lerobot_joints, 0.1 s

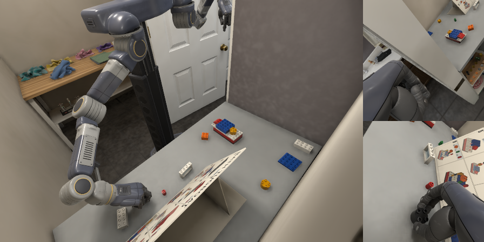R joints 94 62 -76 43 97 -88 -106, 306 -594 25, 0 0 -100, 64 77 0, 23, tips 15 28 124, 23 67 125, 5 66 125, -10 40 58, -22 41 53. L joints 99 77 -43 123 115 -100 -10, 282 300 349, 1 0 -100, -77 64 0, 0, tips 21 -44 80, 17 -48 125, 6 -43 75, -10 -41 66, -23 -38 59. Torso joints 656. Base. Camera 649 -700 651, -45 58 -67, 85 51 -13
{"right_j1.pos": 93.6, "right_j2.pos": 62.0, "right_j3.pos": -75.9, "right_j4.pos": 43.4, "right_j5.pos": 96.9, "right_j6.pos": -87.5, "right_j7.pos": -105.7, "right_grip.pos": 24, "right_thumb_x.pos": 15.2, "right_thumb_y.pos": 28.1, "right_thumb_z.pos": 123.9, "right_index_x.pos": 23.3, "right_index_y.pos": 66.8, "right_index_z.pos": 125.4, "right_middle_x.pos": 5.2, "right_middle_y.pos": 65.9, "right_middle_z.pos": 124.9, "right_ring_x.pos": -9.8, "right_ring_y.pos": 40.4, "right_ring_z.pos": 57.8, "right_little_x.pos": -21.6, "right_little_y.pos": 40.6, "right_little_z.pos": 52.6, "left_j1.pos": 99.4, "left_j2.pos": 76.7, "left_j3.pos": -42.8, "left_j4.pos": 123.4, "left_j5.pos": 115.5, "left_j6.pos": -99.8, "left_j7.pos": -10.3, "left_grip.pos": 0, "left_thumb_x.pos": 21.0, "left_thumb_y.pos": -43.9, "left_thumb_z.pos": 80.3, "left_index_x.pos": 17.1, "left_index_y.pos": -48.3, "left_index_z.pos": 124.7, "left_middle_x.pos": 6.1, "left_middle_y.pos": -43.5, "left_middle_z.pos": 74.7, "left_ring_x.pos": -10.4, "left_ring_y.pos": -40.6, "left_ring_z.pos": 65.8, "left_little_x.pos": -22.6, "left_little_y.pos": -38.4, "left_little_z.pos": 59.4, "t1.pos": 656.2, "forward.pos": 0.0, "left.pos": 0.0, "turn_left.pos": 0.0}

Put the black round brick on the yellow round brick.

{"right_j1.pos": 96.3, "right_j2.pos": 62.5, "right_j3.pos": -76.4, "right_j4.pos": 51.0, "right_j5.pos": 97.0, "right_j6.pos": -87.8, "right_j7.pos": -99.8, "right_grip.pos": 9, "right_thumb_x.pos": 18.8, "right_thumb_y.pos": 60.5, "right_thumb_z.pos": 110.3, "right_index_x.pos": 20.9, "right_index_y.pos": 48.7, "right_index_z.pos": 119.2, "right_middle_x.pos": 5.2, "right_middle_y.pos": 49.9, "right_middle_z.pos": 117.8, "right_ring_x.pos": -9.9, "right_ring_y.pos": 41.2, "right_ring_z.pos": 56.6, "right_little_x.pos": -21.4, "right_little_y.pos": 41.0, "right_little_z.pos": 51.9, "left_j1.pos": 99.4, "left_j2.pos": 76.8, "left_j3.pos": -42.7, "left_j4.pos": 123.4, "left_j5.pos": 115.6, "left_j6.pos": -99.8, "left_j7.pos": -10.3, "left_grip.pos": 0, "left_thumb_x.pos": 21.8, "left_thumb_y.pos": -44.7, "left_thumb_z.pos": 80.7, "left_index_x.pos": 16.9, "left_index_y.pos": -48.3, "left_index_z.pos": 125.0, "left_middle_x.pos": 6.0, "left_middle_y.pos": -43.2, "left_middle_z.pos": 74.8, "left_ring_x.pos": -10.4, "left_ring_y.pos": -40.4, "left_ring_z.pos": 66.1, "left_little_x.pos": -22.5, "left_little_y.pos": -38.4, "left_little_z.pos": 59.3, "t1.pos": 655.7, "forward.pos": 0.1, "left.pos": 0.1, "turn_left.pos": 0.0}
